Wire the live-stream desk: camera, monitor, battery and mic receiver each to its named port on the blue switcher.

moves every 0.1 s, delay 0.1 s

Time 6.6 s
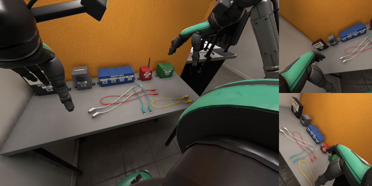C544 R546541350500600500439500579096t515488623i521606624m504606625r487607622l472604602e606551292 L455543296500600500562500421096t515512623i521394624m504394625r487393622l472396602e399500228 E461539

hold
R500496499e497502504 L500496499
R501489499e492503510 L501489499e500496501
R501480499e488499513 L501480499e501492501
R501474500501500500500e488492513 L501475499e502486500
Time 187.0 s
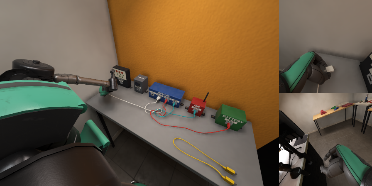C540 R672576264562563546548515414010t515529624i515565625m507544574r490540566l479539560e588586204 L434620410512580559599496486007t517469624i515439625m506455562r490457556l478458551e409538321 E543538

L490499520502519501500
L501499519502519501500t504474490i499526488
L511499518502519501500
L522499518501518500500
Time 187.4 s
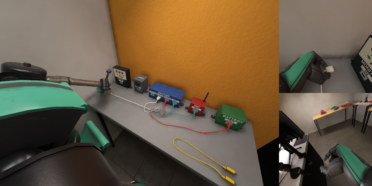C540 R672576264562563546548515414010t515529624i515565625m507544574r490540566l479539560e588586204 L433620418526579556591498459007t516469624i516440625m506455562r490457556l478458551e407538319 E543538

L526499517501517500500
L519498511501511500500
hold
L501499500t502477491i504522490
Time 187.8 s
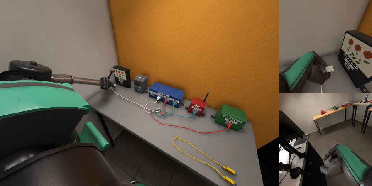C540 R672577264562563546548515414010t515529624i515565625m507544574r490540566l479539560e588586204 L442620423537578551581499442007t517469624i516440625m506455562r490457556l478458551e409538321 E543538

Lt501485495i502514495
Lt501489497i501511496
hold
hold
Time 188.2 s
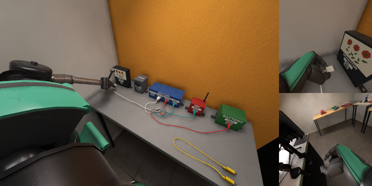C540 R672576264562563546548515414010t515529624i515565625m507544574r490540566l479539560e588586204 L442620423537578551582499442008t517470624i516439625m506455562r490457556l478458551e410538322 E543538

hold
L507502510500500501500
L514504520499500501500
L516504522499500501500t501486496i502512496
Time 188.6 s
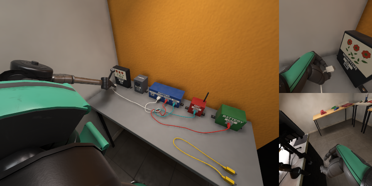C539 R672576265562563546548515414010t515529624i515565625m507544574r490540566l479539560e588586204 L444620426536578551581500442008t517470624i516439625m506455562r490457556l478458551e415538326 E543538

L514503519t501483495i502515495
L510502515t501485496i502513496
L507501511t501488497i502511497
L504500506
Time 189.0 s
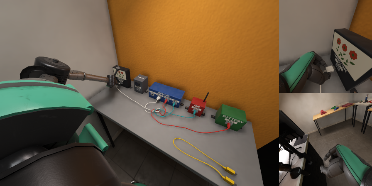C540 R672577264562563546548515414010t515529624i515565625m507544574r490540566l479539560e588586204 L449622434536579550582500442007t517469624i515439625m506455562r490457556l478458551e422539331 E543538

Li502512496
hold
hold
L499501500500500501500
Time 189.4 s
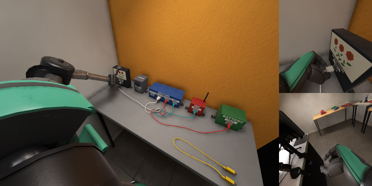C540 R672576264562563546548515414010t515529624i515565625m507544574r490540566l479539560e588586204 L450622435536579550582500442008t517470624i516439625m506455562r490457556l478458551e423540331 E543538

L500502501
hold
hold
L500501501
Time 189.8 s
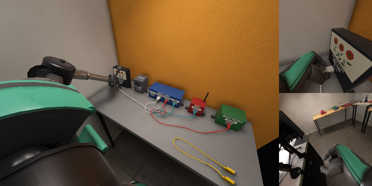C540 R672576264562563546548515414010t515529624i515565625m507544574r490540566l479539560e588586204 L450623435535579550582500442008t517470624i516439625m506455562r490457556l478458551e424540331 E543538

L500502502
L500503503
L500502503
L500501502
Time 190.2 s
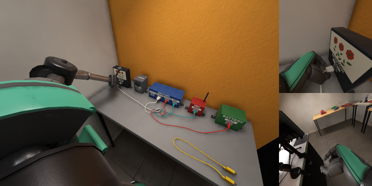C540 R672576264562563546548515414010t515529624i515565625m507544574r490540566l479539560e588586204 L450624436535579550582500442008t517470624i516439625m506455562r490457556l478458551e426540332 E543538

hold
L501499501
hold
L501499501
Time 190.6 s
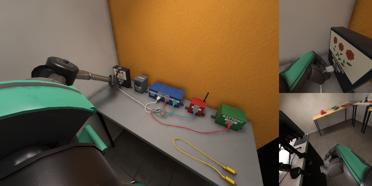C540 R672576264562563546548515414010t515529624i515565625m507544574r490540566l479539560e588586204 L450624436535579550582500442008t517470624i516439625m506455562r490457556l478458551e426541332 E543538

Lt501486496i502513496
Lt501484495i503516495m500500501
Lt501481493i503518493
Lt502477492i504522491
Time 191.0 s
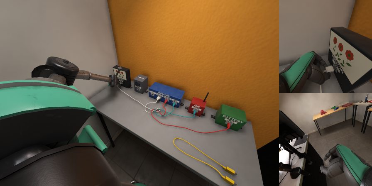C540 R672576264562563546548515414010t515529624i515565625m507544574r490540566l479539560e588586204 L450624436535579550582500442007t516470624i516439625m506455562r490457556l478458551e426541333 E543538

L502500500t502475490i504525489
Lt502478492i502522490
Lt503475491i502525489
Lt502482494i503518493m500500499
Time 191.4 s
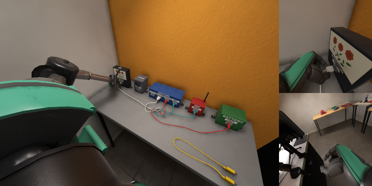C540 R672576264562563546548515414010t515529624i515565625m507544574r490540566l479539560e588586204 L450624436535579550582500442007t516469624i515439625m506455563r490457556l478458551e426541332 E543538

Lt502485495i503515495
Lt501489497i502511497
hold
Lt501487496i502513495m500500501
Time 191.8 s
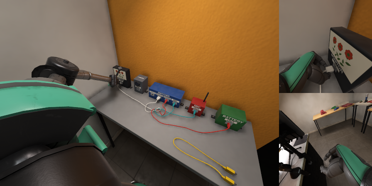C540 R672576264562563546548515414010t515529624i515565625m507544574r490540566l479539560e588586204 L450624436535579550582500442007t516470624i516439625m506455562r490457556l478458551e426541332 E543538

Lt501486496i502514495
L502499501t502482494i503518493
L502499502500499500500t502481494i503519493
Lt502478492i504522491
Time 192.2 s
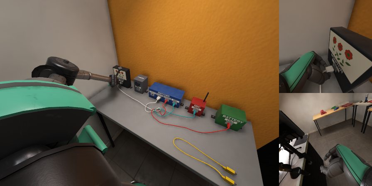C540 R672576264562563546548515414010t515529624i515565625m507544574r490540566l479539560e588586204 L451624436535579550582500442007t516469624i515439625m506455563r490457556l478458551e426541333 E543538

L502500501t503474490i505526489
Lt504470487i506529486
Lt505466485i507533483
Lt505463482i508536480
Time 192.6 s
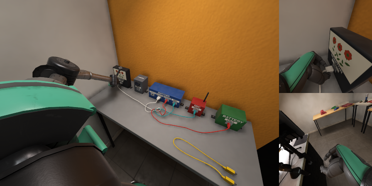C540 R672576264562563546548515414010t515529624i515565625m507544574r490540566l479539560e588586204 L451624437535579550582500443006t516468624i515439625m506455563r490457556l478458551e427541333 E543538

Lt506460479i509540476
L502500502
L503500503500499500500
L504500503
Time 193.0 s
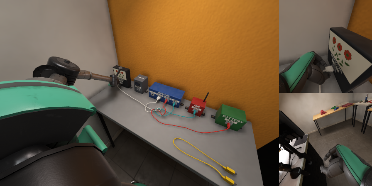C539 R672576264562563546548515414010t515529624i515565625m507544574r490540566l479539560e588586204 L451624437535579550582500443005t516468624i515439625m506455563r490457556l478458551e427541333 E543538

L504500503500499500500
L504500503500499500500
hold
hold
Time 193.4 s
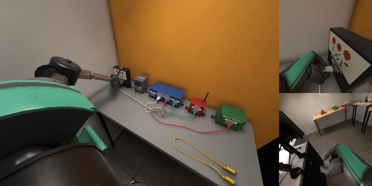C539 R672576265562563546548515414010t515529624i515565625m507544574r490540566l479539560e588586204 L451624437533580551583501445005t515467623i515439625m506455563r490457556l478458551e428541334 E543538

L504500504
L505500504500499500500
L506501504
L506501505
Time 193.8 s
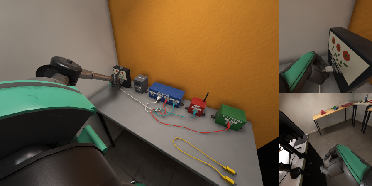C539 R672576265562563546548515414010t515529624i515565625m507544574r490540566l479539560e588586204 L452624438532580551584501446005t514467623i515438625m506455563r490457556l478458551e429541334 E543538

L506500504500500499500
L506500504
hold
hold
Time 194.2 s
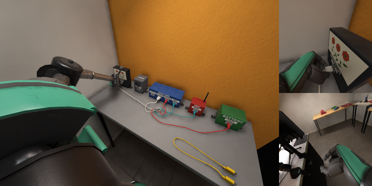C539 R672576265562563546548515414010t515529624i515565625m507544574r490540566l479539560e588586205 L452624438532580551584500446005t513467623i515438625m506455563r490457556l478458551e429541334 E543538

Lt509462480
L505500504500500500500
L506500504
L507500505
L508501506501499499500
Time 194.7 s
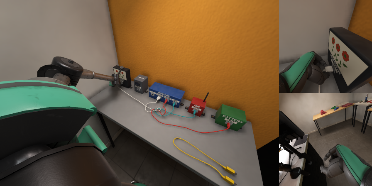C539 R672576265562563546548515414010t515529624i515565625m507544574r490540566l479539560e588586205 L452624438532580551585501447005t514467623i515438625m506455563r490457556l478458551e430541334 E543538

L509501506
Lt511462480
hold
L508500506500501500500
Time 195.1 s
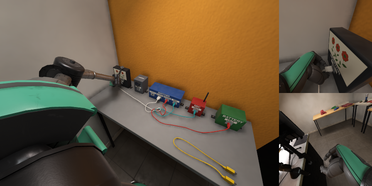C539 R672576265562563546548515414010t515529624i515565625m507544574r490540566l479539560e588586205 L452624438531579552585501448005t513467623i515438625m506455563r490457556l478458551e431542335 E543538

hold
Lt507462479
hold
hold
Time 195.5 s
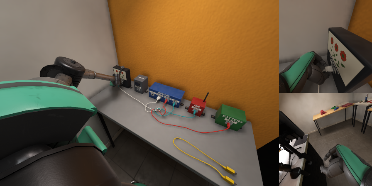C539 R672576265562563546548515414010t515529624i515565625m507544574r490540566l479539560e588586204 L452624438531580552585501448005t513466623i515438625m506455563r490457556l478458551e431542335 E543538

hold
hold
L506499504500500499500
L507499505
hold
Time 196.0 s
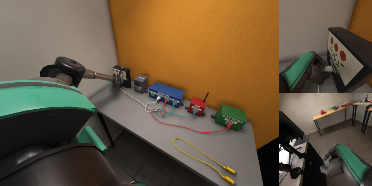C539 R672576265562563546548515414010t515529624i515565625m507544574r490540566l479539560e588586204 L453624439531580552586500449005t513466623i515437625m506455563r490457556l478458551e431542335 E543538

hold
L502500501t507466483i508540478
L499500498t507473489i507533485
L499500498t505479492i505527489
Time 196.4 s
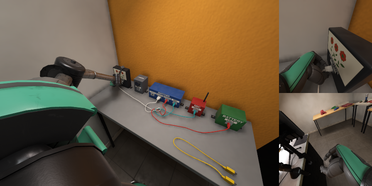C540 R672576264562563546548515414010t515529624i515565625m507544574r490540566l479539560e588586204 L452624438531579552586500449005t513466623i515437625m506455563r490457556l478458551e430541334 E543538

Lt503482494i504523491
Lt503484495i504520493
Lt502486496i503518494
Lt502487496i503517494
Lt501491497i501512496
Lt501497499i501504499
L500498499t500501500i501500500
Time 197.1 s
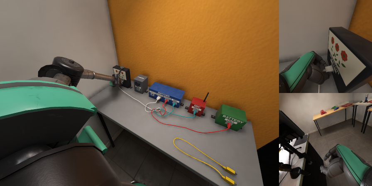C540 R672576264562563546548515414010t515529624i515565625m507544574r490540566l479539560e588586204 L452624438531579552586500448007t514468623i516437625m506455563r490457556l478458551e430541334 E543538

L498493497t500501500i500499500
L495486493t500501500
L490483485
L485484477t500501500m500500501r500501501
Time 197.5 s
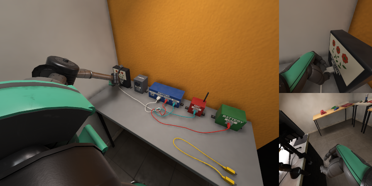C540 R672577264562563546548515414010t515529624i515565625m507544574r490540566l479539560e588586204 L450619435531580552585500448009t514469624i516435626m506455563r490457556l478458551e423539331 E543538

L482485473m500502504r500502503l500502503
L482487473t501502501m500501507r500503504l501503504
L489492483m500500505r500502506l500501503
L496497494i499500500m500500503r500500504l500501502
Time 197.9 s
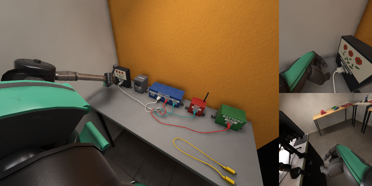C539 R672576264562563546548515414010t515529624i515565625m507544574r490540566l479539560e588586204 L443614425531579552585501448010t515471624i516435626m506457569r490460561l479460555e411537323 E543538

Lm500500502r500500503l500500502
Lm500500502r500500502
Lm500500502r500500502l500500502
Lm500500502r500500502
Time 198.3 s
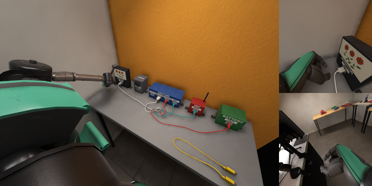C540 R672577264562563546548515414010t515529624i515565625m507544574r490540566l479539560e588586204 L443614425531579552585500448010t515471624i515435626m506457571r490460564l478460557e410537322 E543538

Lm500500502r500500502l500500502
L499500500m500500502
Lm500500502
Lm500499502l501500501
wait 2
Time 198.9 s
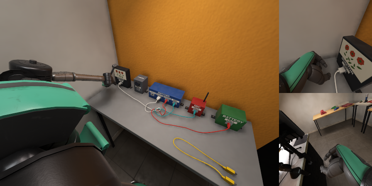C540 R672576264562563546548515414010t515529624i515565625m507544574r490540566l479539560e588586204 L443614425531579552585500448010t515471624i515435626m506457574r490460566l479460559e410537322 E543538

L507490484t500505500i500495500
L514480468
L517475460
L517476460
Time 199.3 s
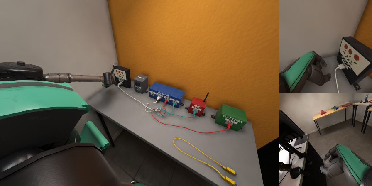C540 R672576264562563546548515414010t515529624i515565625m507544574r490540566l479539560e588586204 L447608414531579552585501448017t515476625i515430626m506456575r490460566l479460559e404537316 E543538

L517476461e484503479
L517477461e485503480
L518477461e487503481
L516477463
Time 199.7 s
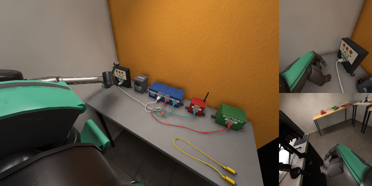C540 R672576264562563546548515414010t515529624i515565625m507544574r490540566l479539560e588586204 L454598397531579552585501448018t515476624i515430626m506456575r490460566l479460559e397538307 E543538

L510485476
L504495491
hold
hold
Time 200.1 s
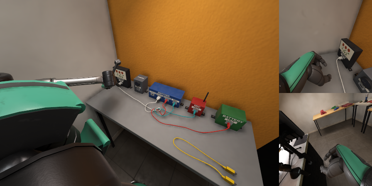C540 R672576264562563546548515414010t515529624i515565625m507544574r490540566l479539560e588586204 L456594391531579552585501448018t515476624i515430626m506456575r490460566l479460559e395538305 E543538

hold
hold
hold
L501499500
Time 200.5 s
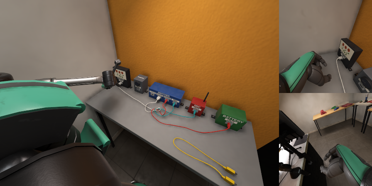C540 R672576264562563546548515414010t515529624i515565625m507544574r490540566l479539560e588586204 L456594391531579552585501448018t515476624i515430626m506456575r490460566l479460559e395538305 E543538

hold
hold
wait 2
L502500499500500499500
L509502498499500496500
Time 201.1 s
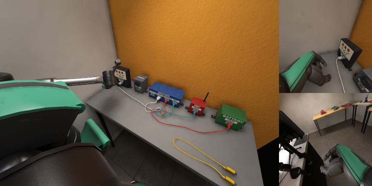C540 R672576264562563546548515414010t515529624i515565625m507544574r490540566l479539560e588586204 L457594391531579552585501448018t515476624i515430626m506456575r490460566l479460559e396538305 E543538

L518505497497501492500
L527507495495502487500
L536509492494502483500
L546509487492502479500
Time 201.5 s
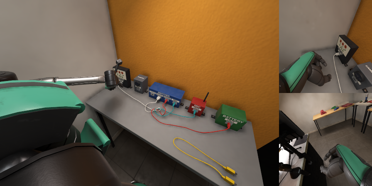C540 R672576264562563546548515414010t515529624i515565625m507544574r490540566l479539560e588586204 L466596389543577547583486447018t515476624i515430626m506456575r490460566l479460559e398538308 E543538

L554509482489502475500
L562508477485501471500
L568506471481500467500
L573503464477497465500
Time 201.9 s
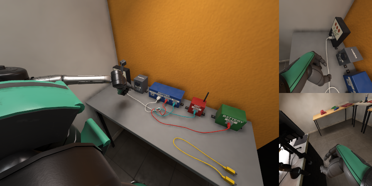C540 R672576264562563546548515414010t515529624i515565625m507544574r490540566l479539560e588586204 L491599380571562533570447452018t515476624i515430626m506456575r490460566l479460559e403537315 E543538

L576498457472495464500
L577492451467493463500
L576486448462490463500
L573480445456487464500
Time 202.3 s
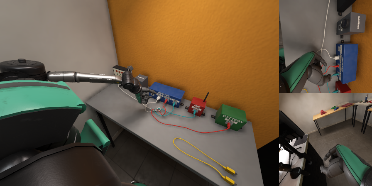C540 R672576264562563546548515414010t515529624i515565625m507544574r490540566l479539560e588586204 L523597361593530521533406490018t515476624i515430626m506456575r490460566l479460559e412536324 E543538

L569474445451485466500
L565470447446483468500e528508518
L559468451441482472500
L553468456438482476500
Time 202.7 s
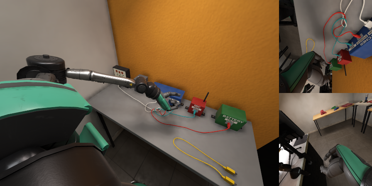C540 R672576264562563546548515414010t515529624i515565625m507544574r490540566l479539560e588586204 L552585338595504532483422561018t515476624i515430626m506456575r490460566l479460559e424538332 E543538

L548469462436481480500
L543475467434480484500
L538481471433479487500
L533489475433479491500e536517507
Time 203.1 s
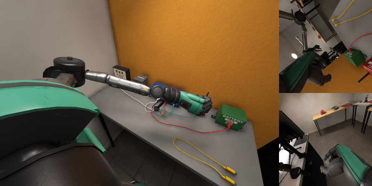C540 R672576264562563546548515414010t515529624i515565625m507544574r490540566l479539560e588586204 L570574324585521548449507586018t515476624i515430626m506456575r490460566l479460559e439543337 E543538

L527497479435479495500e534516505
L522505481437479498500e534516502
L517513480440479500500e531517500
L513518478445478503500e530518498
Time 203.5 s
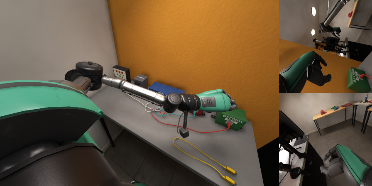C540 R672576264562563546548515414010t515529624i515565625m507544574r490540566l479539560e588585204 L581575315573560533432568527018t515476624i515430626m506456575r490460566l479460559e453549338 E543538

L508523476449479506500e529516497
L504525474454480508500e527514496
L500526474459481510500e525514494
L496524473465482511500e522513494
